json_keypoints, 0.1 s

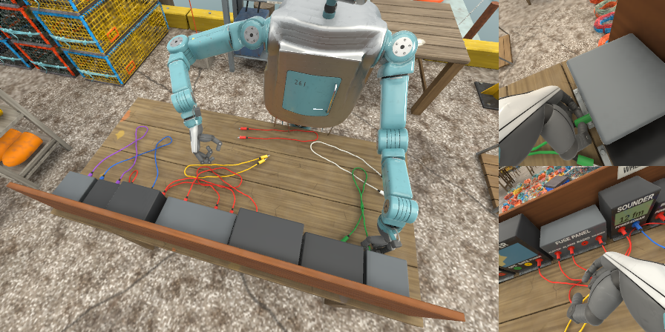R 453 -282 983, 0 82 -57, 74 -38 -56, 15, tips 18 26 107, 17 68 108, 7 43 74. L 626 297 856, 36 -51 -78, 5 -83 56, 0, tips 16 -36 105, 18 -58 108, 6 -45 62. Base. Camera 863 -29 1672, -49 -16 -86, -26 96 -3
{"right": {"points": [453.0, -381.0, 1050.9, 439.7, -275.6, 992.4, 465.3, -288.8, 973.1], "thumb": [17.5, 25.9, 106.7], "index": [17.1, 67.8, 107.8], "middle": [6.6, 43.3, 74.5]}, "left": {"points": [582.8, 358.4, 950.1, 626.3, 288.6, 862.1, 625.4, 305.5, 850.6], "thumb": [15.6, -35.9, 104.8], "index": [18.4, -57.5, 107.6], "middle": [6.5, -45.2, 62.3]}, "base": [0.0, 0.0, 0.000]}

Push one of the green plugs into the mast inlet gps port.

{"right": {"points": [454.6, -381.4, 1049.9, 441.0, -275.9, 991.6, 467.0, -289.2, 972.0], "thumb": [17.6, 25.8, 106.7], "index": [16.6, 68.6, 107.8], "middle": [6.6, 43.4, 73.7]}, "left": {"points": [591.8, 355.1, 952.9, 635.6, 285.0, 865.3, 634.9, 302.0, 853.8], "thumb": [21.4, -56.3, 92.0], "index": [23.4, -35.3, 91.6], "middle": [6.5, -45.2, 62.4]}, "base": [0.1, -0.2, 0.000]}
